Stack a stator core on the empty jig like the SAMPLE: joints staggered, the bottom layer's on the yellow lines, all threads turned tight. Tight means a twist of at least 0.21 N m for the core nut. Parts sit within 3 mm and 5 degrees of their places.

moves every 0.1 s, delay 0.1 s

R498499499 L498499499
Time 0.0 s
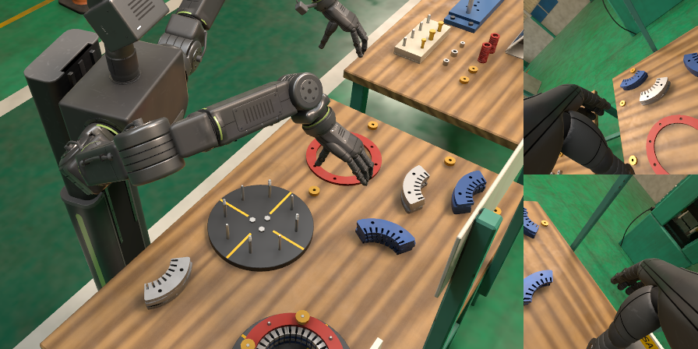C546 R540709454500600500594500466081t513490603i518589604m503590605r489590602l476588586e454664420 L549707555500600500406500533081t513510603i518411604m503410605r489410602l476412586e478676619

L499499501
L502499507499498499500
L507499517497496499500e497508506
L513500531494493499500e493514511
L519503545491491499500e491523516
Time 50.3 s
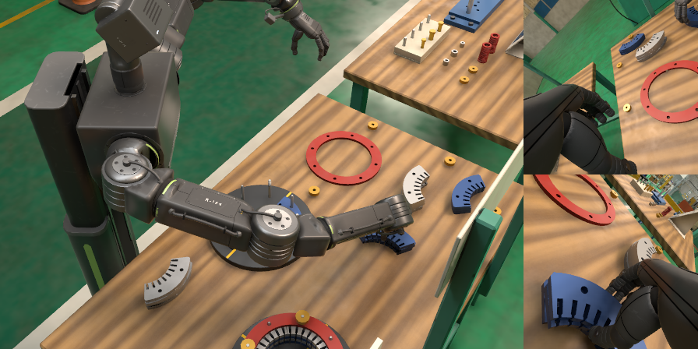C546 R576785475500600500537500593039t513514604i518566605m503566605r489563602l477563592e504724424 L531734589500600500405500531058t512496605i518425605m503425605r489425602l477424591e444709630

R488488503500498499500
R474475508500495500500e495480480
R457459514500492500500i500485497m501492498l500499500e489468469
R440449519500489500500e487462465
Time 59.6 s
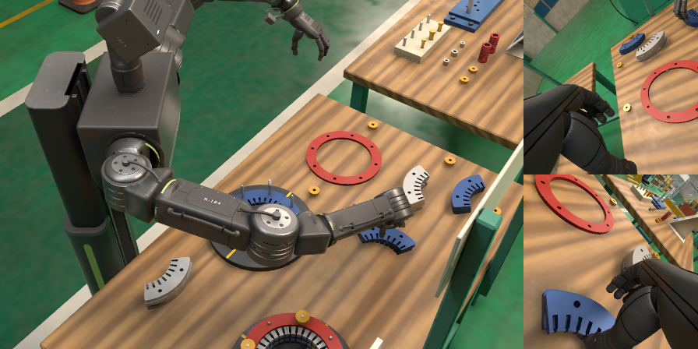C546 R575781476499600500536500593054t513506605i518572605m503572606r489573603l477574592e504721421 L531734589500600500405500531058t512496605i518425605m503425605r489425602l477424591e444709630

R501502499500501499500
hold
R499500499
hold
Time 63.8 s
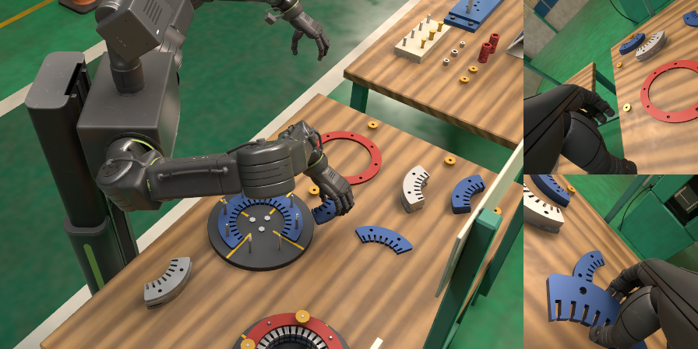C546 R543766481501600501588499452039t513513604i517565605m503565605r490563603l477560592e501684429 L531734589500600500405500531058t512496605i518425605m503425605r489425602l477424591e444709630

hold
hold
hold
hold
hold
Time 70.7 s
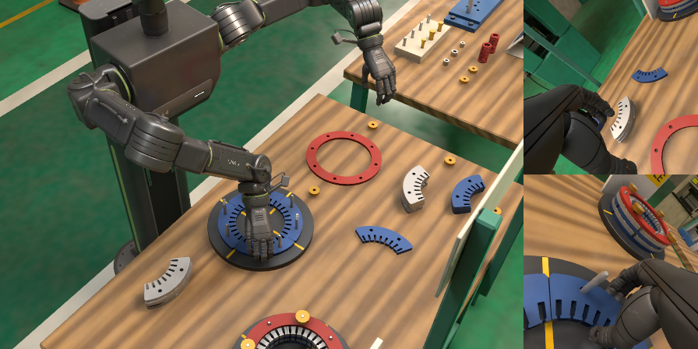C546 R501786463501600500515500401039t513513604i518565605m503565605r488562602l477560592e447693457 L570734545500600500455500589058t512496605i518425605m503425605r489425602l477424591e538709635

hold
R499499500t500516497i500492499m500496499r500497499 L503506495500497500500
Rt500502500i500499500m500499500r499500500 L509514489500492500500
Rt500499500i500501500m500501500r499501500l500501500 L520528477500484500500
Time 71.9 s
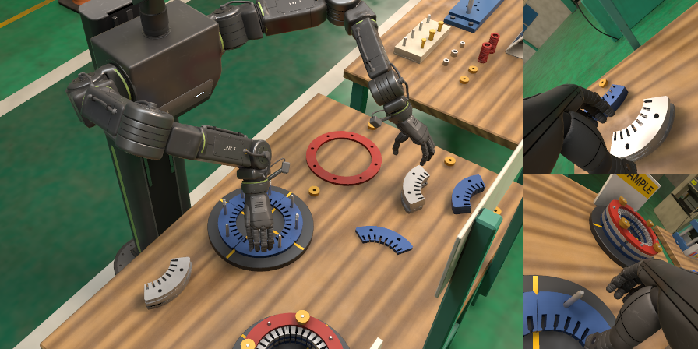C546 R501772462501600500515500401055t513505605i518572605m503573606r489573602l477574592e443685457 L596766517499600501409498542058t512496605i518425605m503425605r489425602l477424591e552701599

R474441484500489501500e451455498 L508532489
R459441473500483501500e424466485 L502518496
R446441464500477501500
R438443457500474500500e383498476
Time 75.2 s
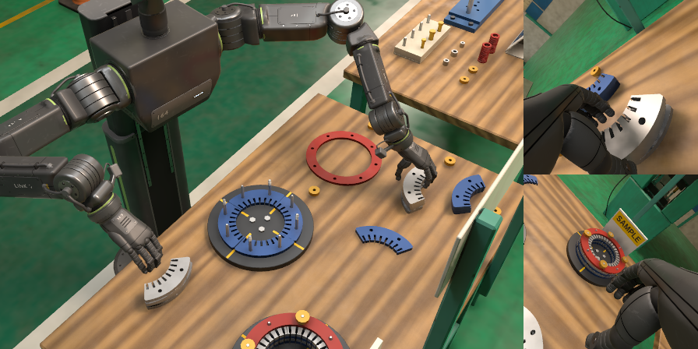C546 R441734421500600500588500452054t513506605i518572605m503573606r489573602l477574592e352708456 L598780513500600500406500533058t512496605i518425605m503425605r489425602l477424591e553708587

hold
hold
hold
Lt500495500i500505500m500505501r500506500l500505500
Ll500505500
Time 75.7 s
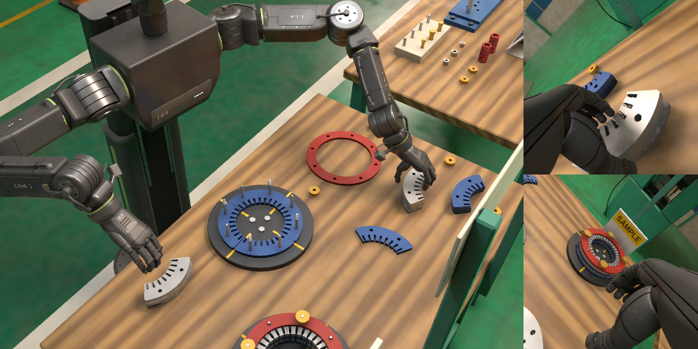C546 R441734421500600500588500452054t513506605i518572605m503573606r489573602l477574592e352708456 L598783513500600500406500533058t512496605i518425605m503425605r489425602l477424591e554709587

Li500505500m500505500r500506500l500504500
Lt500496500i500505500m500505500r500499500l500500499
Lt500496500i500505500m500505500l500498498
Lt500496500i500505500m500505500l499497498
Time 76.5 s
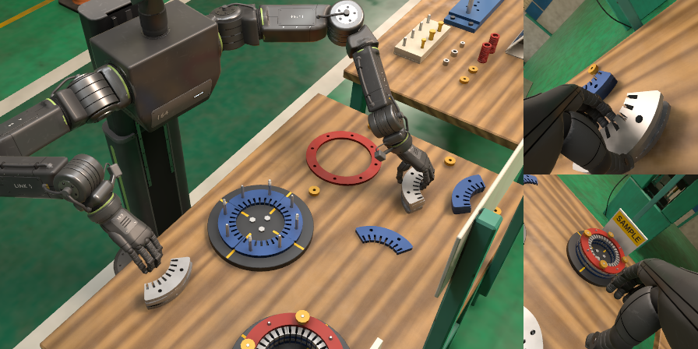C546 R441734421500600500588500452054t513506605i518572605m503573606r489573602l477574592e352708456 L598783513500600500406500533043t513490605i518434605m503434606r489428602l477432592e554709587

L496495500500502500500t502474494r500504500
L490487499500506500500t502473493i500516497m500510498l500502500
L477473498499514500500l500502500e499486515
L461457495499524500500r500503500e497478525
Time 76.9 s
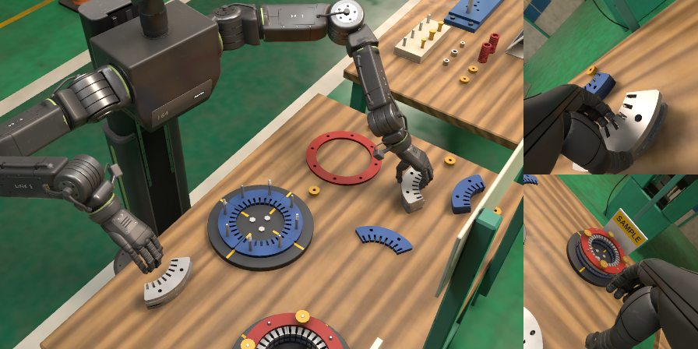C546 R441734421500600500588500452054t513506605i518572605m503573606r489573602l477574592e352708456 L597781512500600501407500536041t513487604i517434605m503434605r489431602l477438592e553708588

L445450494500533500500t501473493e495476531
L434455492500541500500e495482529
L427468491500545500500e495487525
L425482490500547500500
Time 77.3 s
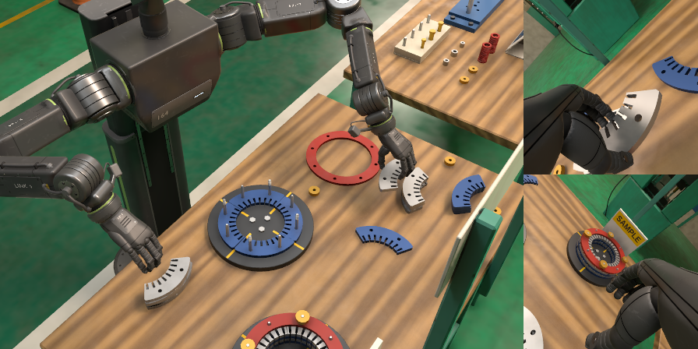C546 R441734421500600500588500452054t513506605i518572605m503573606r489573602l477574592e352709456 L583769511500600500421500562041t513487605i517434605m503434605r489431602l477439592e552702597

L424491489500548500500
L424496489500548500500
L423497490500549500500
L423498490500549501500e501495487
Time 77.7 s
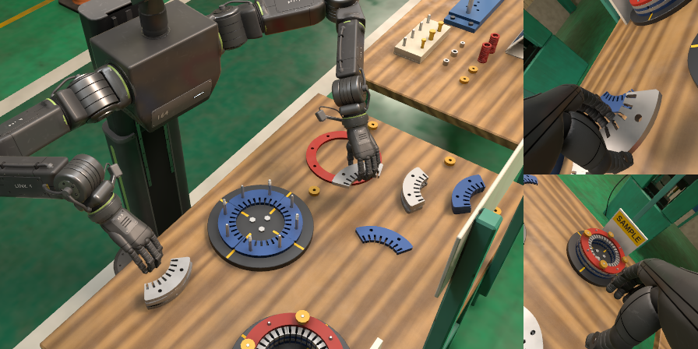C546 R441734421500600500588500452054t513506605i518572605m503573606r489573602l477574592e352708456 L556765507501600501469500595041t513487605i517434605m503434605r489431602l477439592e551700601

L423499490500548501500e502495480
L424499490499548501500e502496472
L425499490499547501500t500473493r501503499
L429499491499544501500
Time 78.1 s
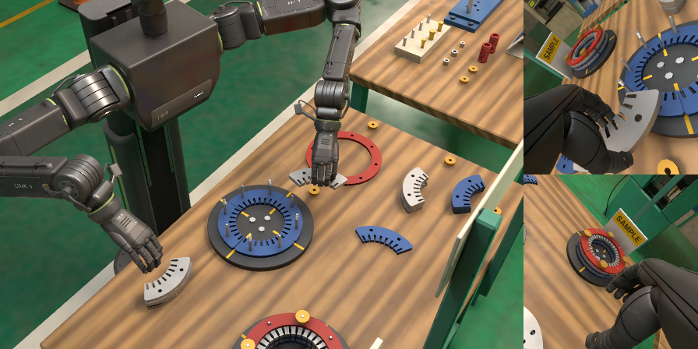C546 R441734421500600500588500452054t513506605i518572605m503573606r489573602l477574592e352708456 L532765503501600500522499598041t513487605i517434605m503434605r489431602l477439592e552698596

L440502492500537501500
L455508495500528501500
L471510497500518501500
L484508499500510501500
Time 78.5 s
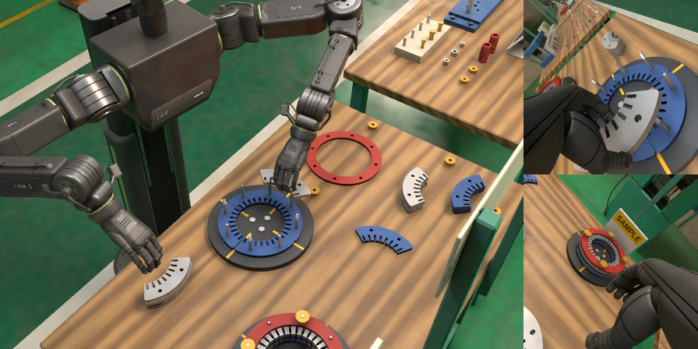C546 R441734421500600500588500452054t513506605i518572605m503573606r489573602l477574592e352708456 L513767501501600500558499581041t513487604i517434605m503434605r490432602l477439592e553700586

hold
hold
hold
L500498501499500500500
hold
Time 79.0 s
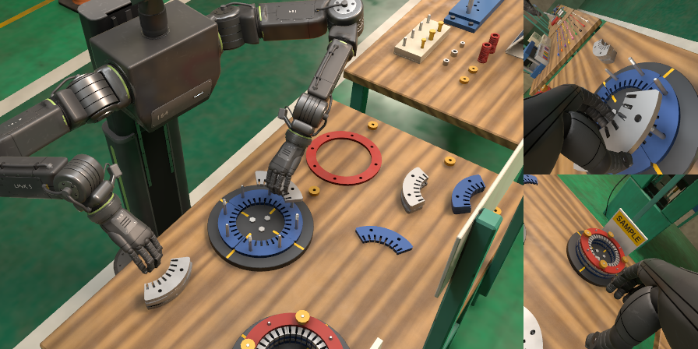C546 R441734421500600500588500452054t513506605i518572605m503573606r489573602l477574592e352708456 L511768500500600500563500578041t513487604i517434605m503434605r490432602l477439592e553702583

L500500502
L499502503
L499504503
L500505502
L500505502
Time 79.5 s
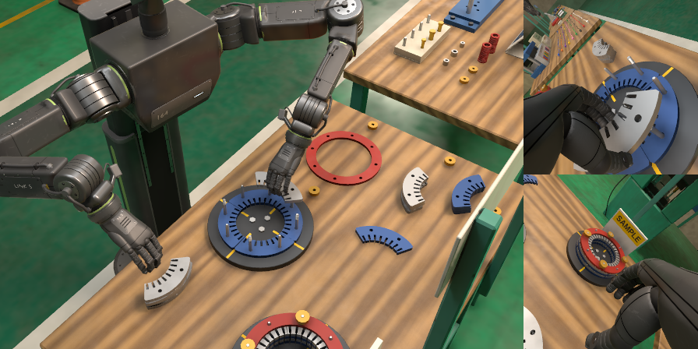C546 R441734421500600500588500452054t513506605i518572605m503573606r489573602l477574592e352708456 L511769500500600500563500578041t513487604i517434605m503434605r490432602l477439592e553702583

L500505502
L499506502t500473493m501510498r499503500
L499506501e500499497
L499506501
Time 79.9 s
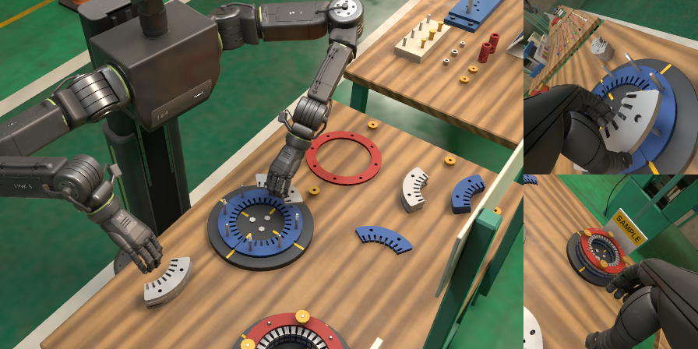C546 R441734421500600500588500452054t513506605i518572605m503573606r489573602l477574592e352708456 L511771501500600500563500578041t512487604i517434605m503434605r490432602l477439592e553703583

L500505501
L500506501
L500506501
L500506501
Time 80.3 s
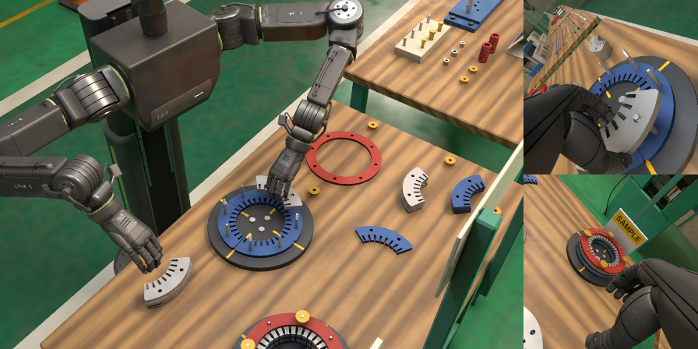C546 R441734421500600500588500452054t513506605i518572605m503573606r489573602l477574592e352708456 L511774501500600500563500578041t512487604i517434605m504434606r489432602l477439592e553703582

L499506501
L499506501
L499506501
L500506502
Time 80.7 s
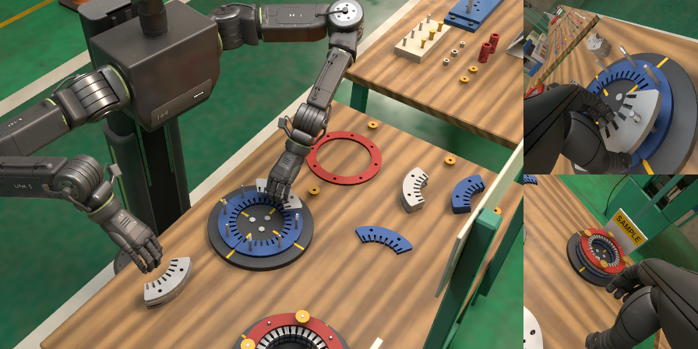C546 R441734421500600500588500452054t513506605i518572605m503573606r489573602l477574592e352708456 L511777500500600500563500578041t512487604i517434605m504434606r489432602l477439592e553704581

L500506502
L500506502
L500506501
L500506501t502473493
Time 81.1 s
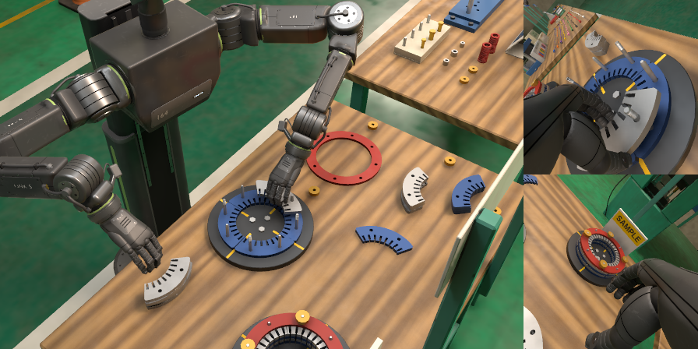C546 R441734421500600500588500452054t513506605i518572605m503573606r489573602l477574592e352708456 L511779501500600500563500578041t512487604i517434605m504434606r489432602l477439592e553706581

L500506501
L500506501
L500506501
L500506501
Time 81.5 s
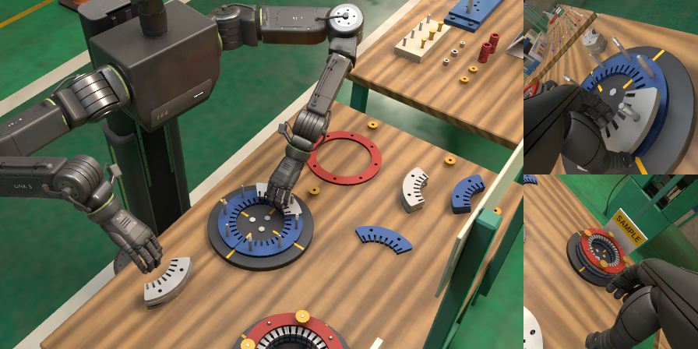C546 R441734421500600500588500452054t513506605i518572605m503573606r489573602l477574592e352708456 L511782501500600500563500578041t512487604i517434605m504434606r489433602l477439592e553707580

L500506502
hold
hold
L499500501
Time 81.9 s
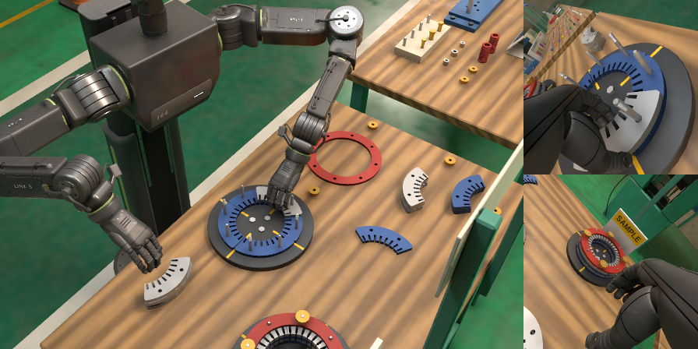C546 R441734421500600500588500452054t513506605i518572605m503573606r489573602l477574592e352708456 L511783501500600500563500578041t512487604i517434605m504434606r489432601l477439592e553708580

hold
hold
hold
R502505508500501500500 L500500501t500486498i500508499m500505499r500501500
R505513516500503500500 Lt499500500i500500501m500500501r500501500
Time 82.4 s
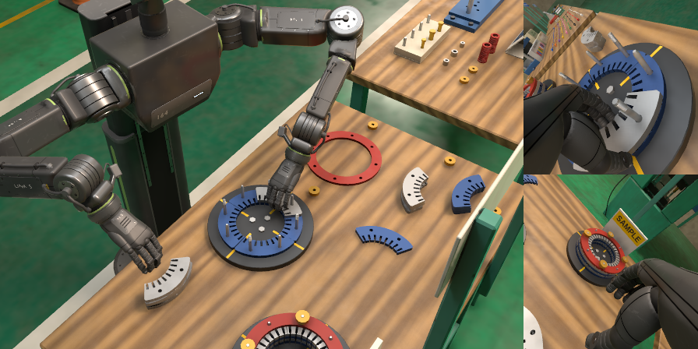C546 R441734421500600500588500452054t513506605i518572605m503573606r489573602l477574592e352708456 L511784501500600499563500578041t513487605i517434605m504434606r489432601l477439592e553708580

R511527530500507500500 Lt500501500i500499500m500499500r500499500l500499500
R515540541500510500500 L500499502t500501500i500498500m500498500r500498500l500498500
R516549543500511500500 L500493502t500501500m500498500r500497500l500497500
R514554539500509500500 L500485502t500502500i500497500m500497500r500497500l500496500
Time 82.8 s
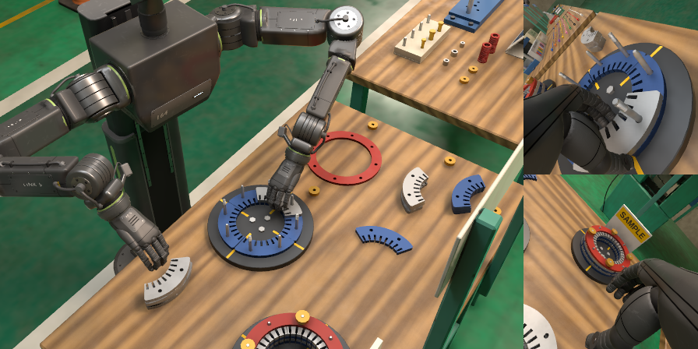C546 R444741428500600500584500446054t513506605i518572605m503573606r489573602l477574592e352710456 L511784501500600500563500578045t513490605i517432605m504432606r489431601l477438592e553708580

R509556527 L499470501t500508500i500492500m500493500r500492500l500488500e499484505
R504557515 L499458501t500507500i500493500m500494499r500494501l501491500e499479509
R501556507500501499500e506508496 L500448502t500504500i500497500r500497501l500492499e499476511
R499553503 L503444504500498500500r500501500l500498499e498476518
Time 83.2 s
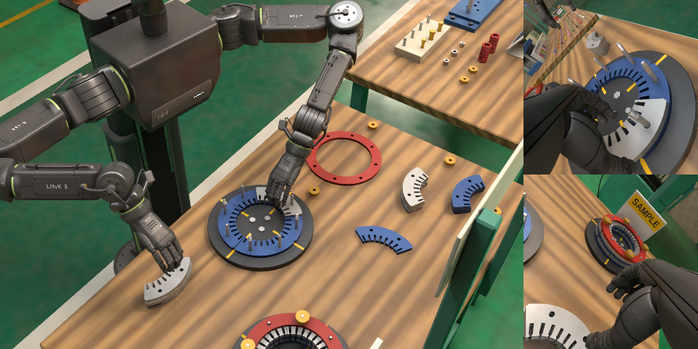C546 R448759437499600500580500440054t513506605i518572605m503573606r489573602l477574592e353710455 L511776501500600499563500578058t513496605i518425606m503426606r489424602l477427592e553705581

R499544502 L512442511500493500500l500498499e497477528
R500532502 L523442520500487500500t500499500l500499500e495479540
R500518502500500500500 L538442531500479500500l500501501
L550442541500472500500l500501500
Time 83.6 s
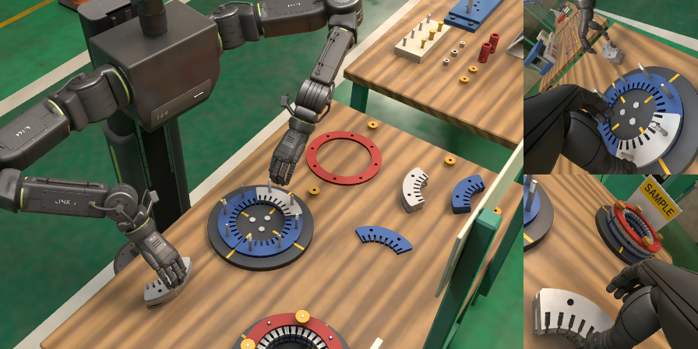C546 R448775438500600500580500439054t513506605i518572605m503573606r489573602l477574592e355712453 L514758503501600499558500582059t513497605i518425606m503425605r489425602l477423591e552697590

L558445547500467501500l501500500
R500500501 L562450550500464501500l500498500
L564463551501464500500l500499500
L565477551501463500500
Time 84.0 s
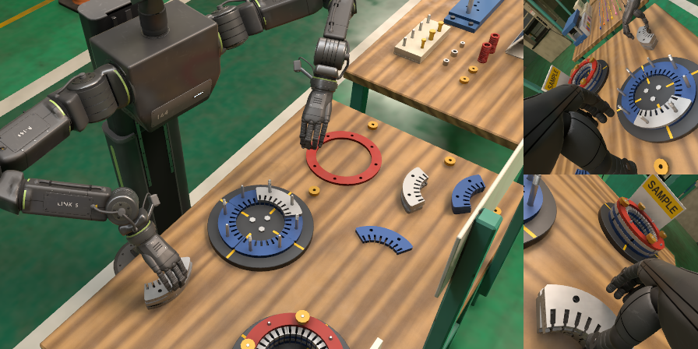C546 R448777438500600500580500439054t513506605i518572605m503573606r489573602l477574592e356713453 L529742514500600499533501594058t513496605i518425606m503425605r489425602l477424591e548696612

L565489551501463500500
L564496550501463500500
L561498548500465500500
L555500544500468500500
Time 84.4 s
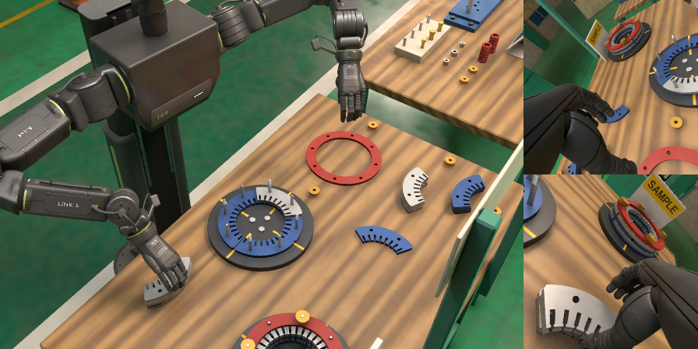C546 R448777438500600500580500439054t513506605i518572605m503573606r489573602l477574592e356713453 L552734532500600499488501599058t513496605i518425606m503425605r489425602l477424591e542704628

L543500535501475500500
L530501524501482499500
L517500514501490499500
hold
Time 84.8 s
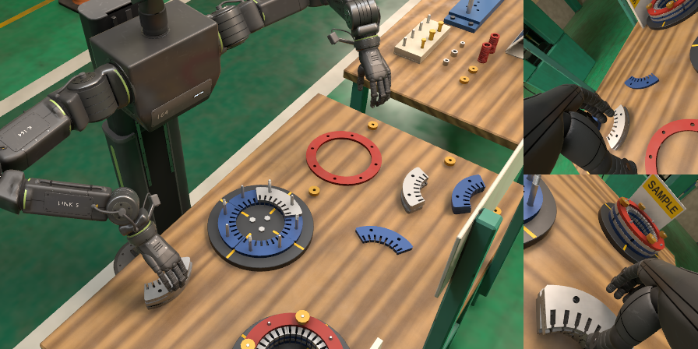C546 R448777438500600500580500439054t513506605i518572605m503573606r489573602l477574592e356713453 L568734544499600499459500591058t513496605i518425606m503425605r489425602l477424591e538709635

hold
hold
hold
R497502500
R496505500
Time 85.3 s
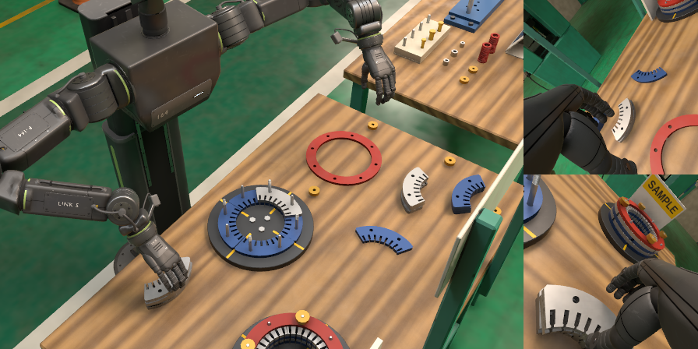C546 R448777438500600500580500439054t513506605i518572605m503573606r489573602l477574592e356713453 L570734546500600500455500589058t513496605i518425606m503425605r489425602l477424591e537709635

R496511500
R497514500
R498514500
R499511500e503504499
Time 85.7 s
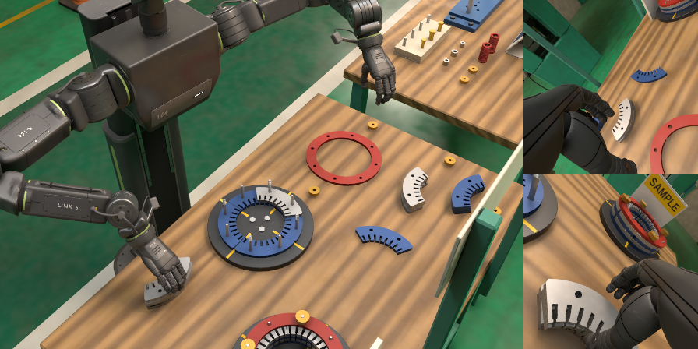C546 R447780438500600500580500439054t513506605i518572605m503573606r489573602l477574592e356713453 L570734546500600500455500589058t513496605i518425606m503425605r489425602l477424591e537709635

R499507501e501503500
Re500503501
hold
hold
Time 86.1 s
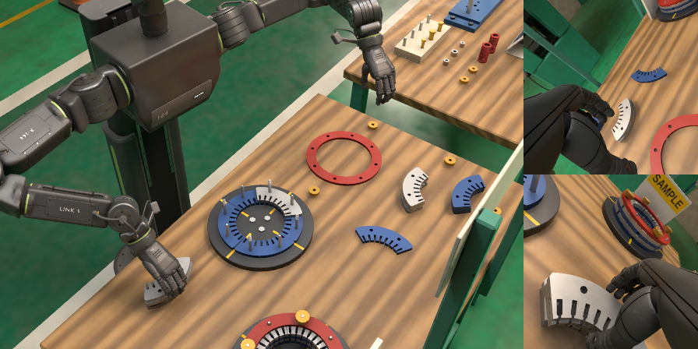C546 R447783438500600500580500439054t513506605i518572605m503573606r489573602l477574592e356714452 L570734546500600500455500589058t513496605i518425606m503425605r489425602l477424591e537710635

hold
hold
Rt500505500i500495500m500495500r500495500l500495500
hold
Rt500505500i500495500m500495500r500495500
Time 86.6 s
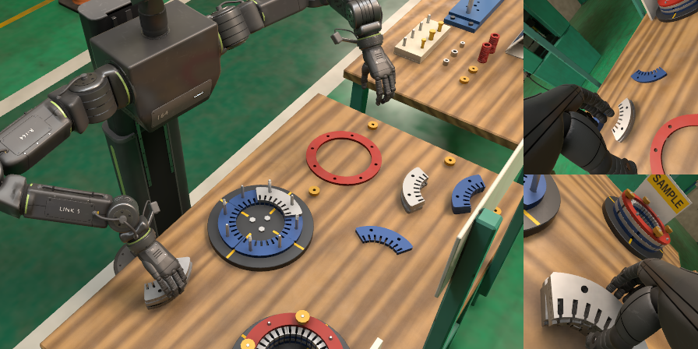C546 R447783438500600500580500439052t513507605i518571605m503571606r489572602l477573592e356714452 L570734546500600500455500589058t513496605i518425606m503425605r489425602l477424591e537710635

Rt500504500i500495500m500495500r500495500l500496500
Rt500504500i499500500m500494500r500495500l500496500
Rt500499500i500499500m500499500r500494500l500495500
Rt500510499i500495499m500498499l500496500
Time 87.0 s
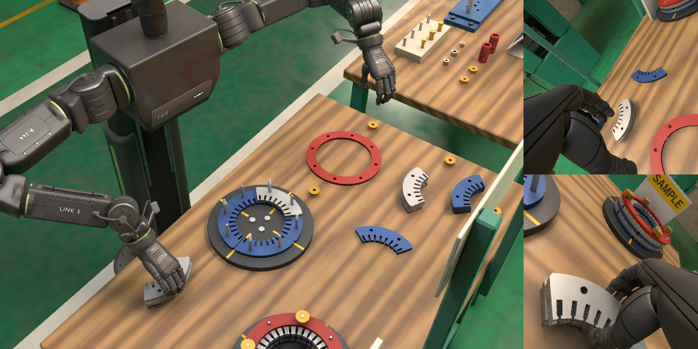C546 R447783438500600500580500439043t513511605i518567606m503566606r489566603l477567592e356714452 L570734546500600500455500589058t513496605i518425606m503425605r489425602l477424591e537710635

Rt501521496i500489498m500495498r500497499
Rt502528493i499486498m500493498r500496499
hold
R500495500t502528493i500484497m501491498l500498500
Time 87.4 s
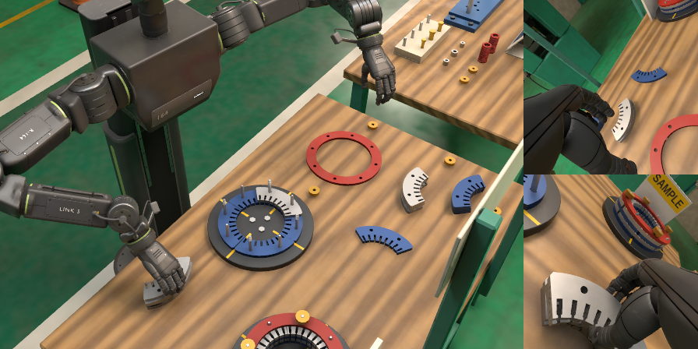C546 R447783438500600500580500439039t513513604i518565605m503565605r489563602l477563592e356714452 L570734546500600500455500589058t513496605i518425606m503425605r489425602l477424591e537710635

R501488501t501527493r501496499
R507476504
R518461510
R534453518
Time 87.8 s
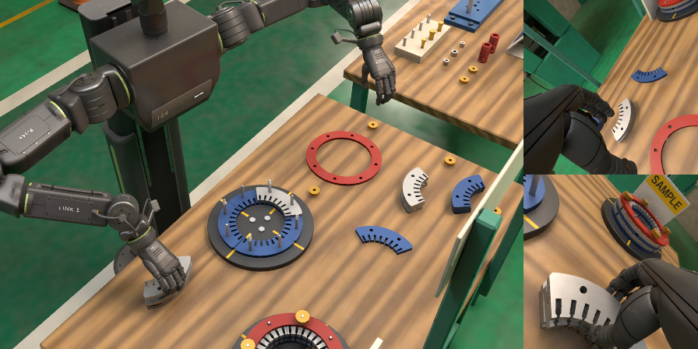C546 R447780438500600500579500439039t513513605i518565605m503565605r490563602l477561592e356714453 L570734545500600500455500589058t513496605i518425606m503425605r489425602l477424591e537710635

R550454526500499500500
R563466532
R571479536
R574490538 L500500501
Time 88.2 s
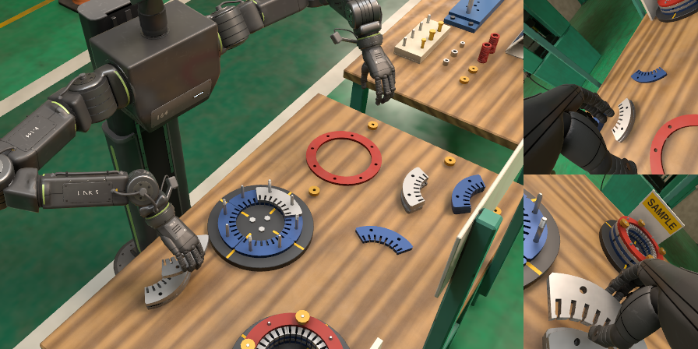C546 R461767444500600500580500440039t513513605i518565605m504565605r490563602l477561592e369709445 L570734546500600500455500589058t513496605i518425606m503425605r489425602l477424591e537710635

R574496539500499499500e594487485
R574498540e595490495
R574498540e593493504
R572499538500499499500e587499511
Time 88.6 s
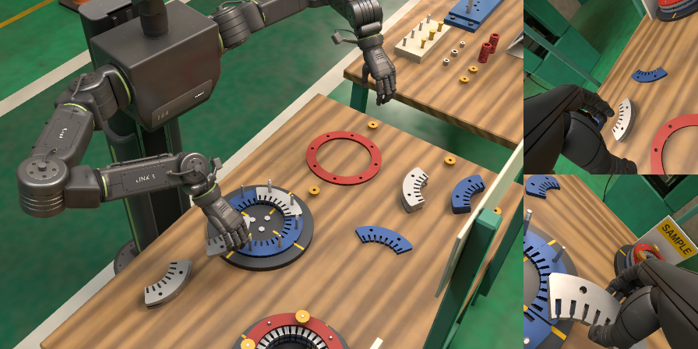C546 R482765454499600500580501440039t513513605i518565605m504565605r490563602l477561592e399704439 L570734545500600500455500589058t513496605i518425606m503425605r489425602l477424591e537710635

R568500536e579501517
R557503530e564505518
R542508522e547507516
R526510513
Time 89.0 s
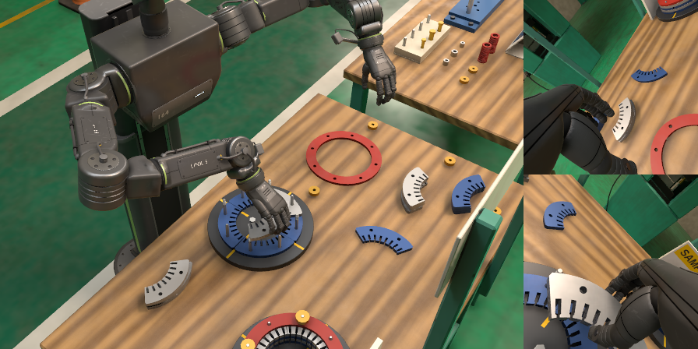C546 R508765468499600500581501441039t513513605i518565605m504565605r490563602l477561592e426704443 L570734546500600500455500589058t513496605i518425606m503425605r489425602l477424591e537709636

R512507506
hold
hold
hold
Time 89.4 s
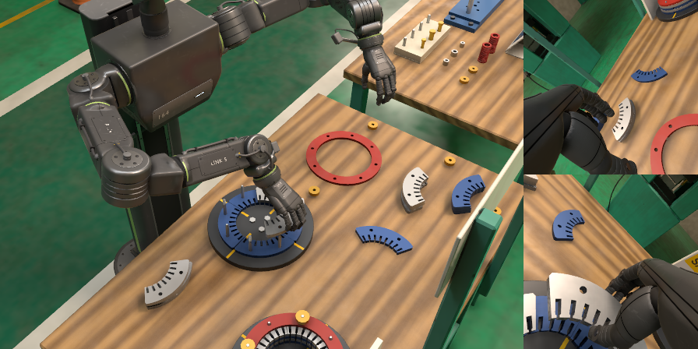C546 R515768471500600500581500441039t513513605i518565605m504565605r490563602l477561592e433706446 L570734546500600500455500589058t513496605i518425606m503425605r489425602l477424591e537710636

hold
hold
R498498499
R497498498
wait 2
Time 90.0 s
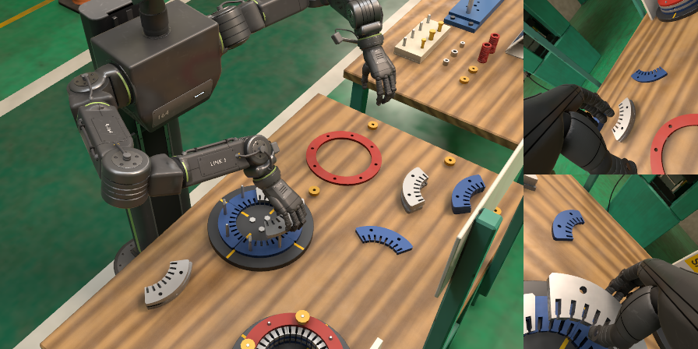C546 R515768471500600500581500441039t513513605i518565605m504565605r490563602l477561592e433706445 L570734546500600500455500589058t513496605i518425606m503425605r489425602l477424591e537710636

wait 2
R499499500
R499501500501499500500
R499503500
R499504500
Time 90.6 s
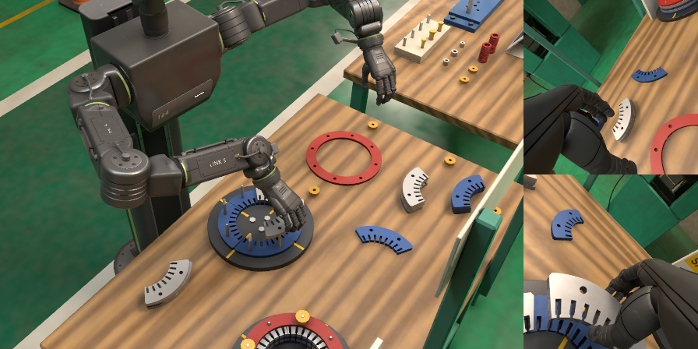C546 R515769471500600500581500441039t513513605i518565605m504565605r490563602l477561592e433706445 L570734546500600500455500589058t513496605i518425606m503425605r489425602l477424591e537710636

R499505500
R499505500
R498506500
R498506500
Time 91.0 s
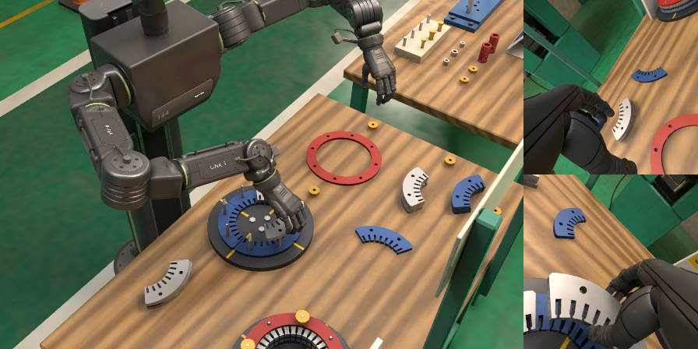C546 R515770471500600501581500442039t513513605i518565605m504565605r490563602l477561592e433707445 L570734546500600500455500589058t513496605i518425606m503425605r489425602l477424591e537710636

R498506501
R499505501
R499505501
R499505500
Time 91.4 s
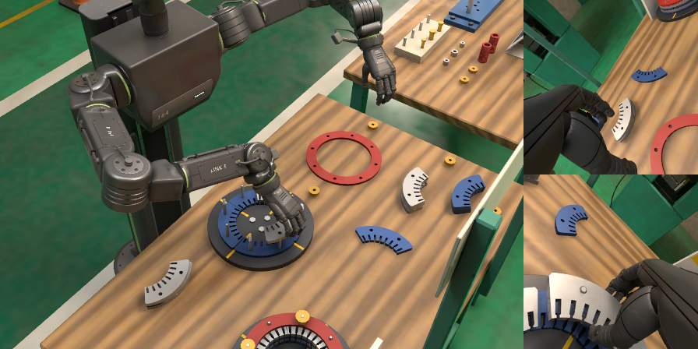C546 R515773471500600501581500442039t513513605i518565605m504565605r490563602l477561592e433709445 L570734546500600500455500589058t513496605i518425606m503425605r489425602l477424591e537710636

R498506500
R498506500
R498506500
R498506500
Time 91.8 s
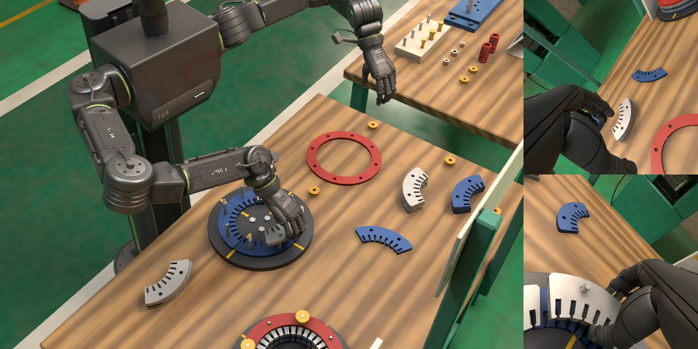C546 R515776471500600501581500442039t513513605i518565605m504565605r490563602l477561592e433710445 L570734546500600500455500589058t513496605i518425606m503425605r489425602l477424591e537710636

R499505500
R499505500t500528492i499485497m500492498
R499505500
R498506500e502502501
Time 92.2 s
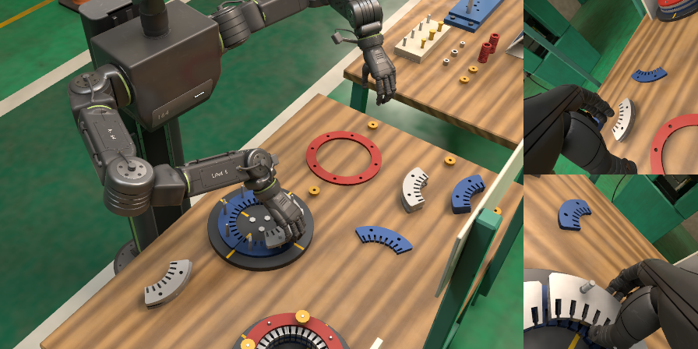C546 R515778471500600501581500442039t513513605i518565605m503565605r490563602l477561592e433712445 L570734546500600500455500589058t513496605i518425606m503425605r489425602l477424591e537710636

R498506500e502502501
R498506500e502502501
R499506500e502503501
R499506500
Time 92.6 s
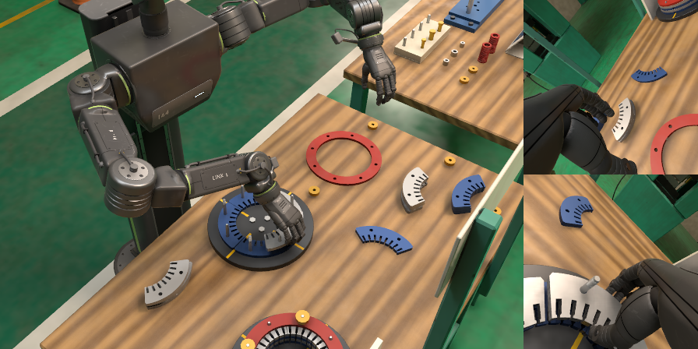C546 R515780471500600501581500442039t513514605i518565605m503565605r490563602l477561592e434713446 L570734546500600500455500589058t513496605i518425606m503425605r489425602l477424591e537710636

R499506500
R499506500
R499504500
hold
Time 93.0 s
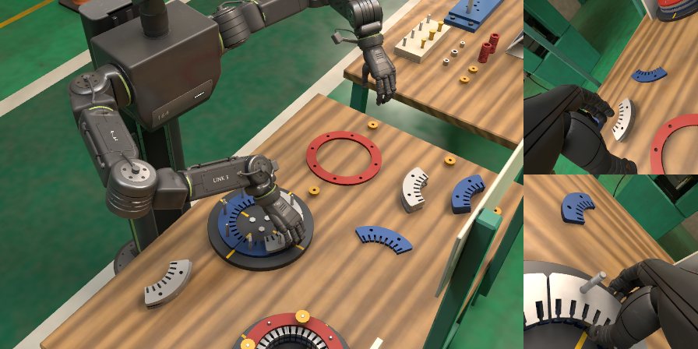C546 R515783471500600501581501442039t513513605i518565605m503565605r490563602l477561592e434714446 L570734546500600500455500589058t513496605i518425606m503425605r489425602l477424591e537710635

R498500500
hold
hold
R499500500t499514498i499492499m500496500r500498500 L503506494500496500500
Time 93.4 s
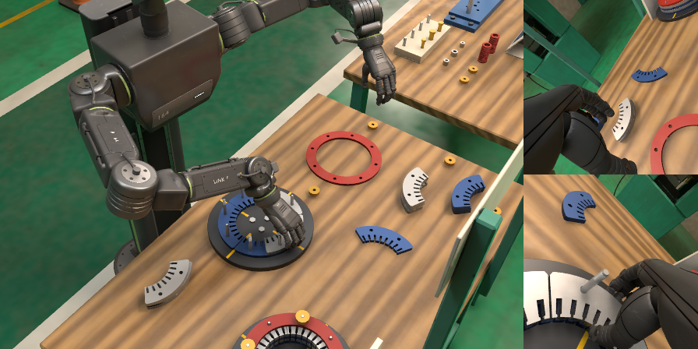C546 R515784471500600501581500442039t513513605i518565605m503565605r490563602l477561592e434715446 L570734546500600500455500589058t513496605i518425606m503425605r489425602l477424591e537710635

Rt500499500i500499500m500499500r500499500 L509515487500491500500
R499499501i500501500m500501500r500501500l500501500 L521530474500482500500e514484478
R498498501t500499500i500502500m500502500r500502500l500502500 L532543462500474500500e523477461
R498492500t500499500i500502500m500503500r500503500l500503500 L543552451500466499500e530472441
